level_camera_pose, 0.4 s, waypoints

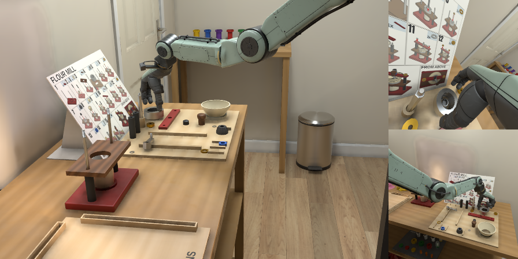R -171 513 1619, 0 100 0, -49 0 87, 86, tips 20 4 149, 31 109 150, 8 109 150, -13 48 79. Base. Camera 582, -1 36 93, 100 3 0
R457628655500600500451500587086t500500500i500500500m500500500r500500500 B500500500

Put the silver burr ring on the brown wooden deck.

R457636654500600500451500587086r500501500
